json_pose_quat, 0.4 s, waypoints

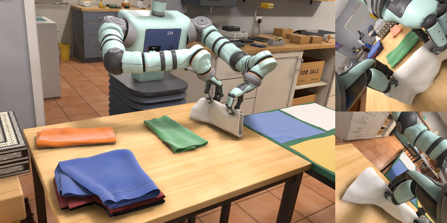R 499 15 897, 1 -3 -100, 3 100 -3, 6, tips 14 33 102, 17 52 104, 4 53 104. L 621 21 897, 0 -3 -100, -5 100 -3, 5, tips 14 -34 103, 18 -51 105, 3 -51 104. Base. Camera 1405 -752 1311, -79 49 -37, 51 86 6
{"right": {"position": [0.499, 0.015, 0.897], "rotation": [0.003, 0.017, 1.000, -0.014], "gripper": 0.006, "thumb": [0.014, 0.033, 0.102], "index": [0.017, 0.052, 0.104], "middle": [0.004, 0.053, 0.104]}, "left": {"position": [0.621, 0.021, 0.897], "rotation": [0.001, -0.026, 1.000, -0.016], "gripper": 0.005, "thumb": [0.014, -0.034, 0.103], "index": [0.018, -0.051, 0.105], "middle": [0.003, -0.051, 0.104]}, "base": [0.000, 0.000, 0.000]}

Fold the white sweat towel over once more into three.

{"right": {"position": [0.499, -0.010, 0.918], "rotation": [0.003, 0.017, 1.000, -0.003], "gripper": 0.000, "thumb": [0.015, 0.044, 0.098], "index": [0.017, 0.043, 0.101], "middle": [0.004, 0.049, 0.103]}, "left": {"position": [0.621, -0.003, 0.918], "rotation": [0.000, -0.026, 1.000, -0.004], "gripper": 0.000, "thumb": [0.015, -0.045, 0.098], "index": [0.017, -0.040, 0.101], "middle": [0.004, -0.049, 0.103]}}
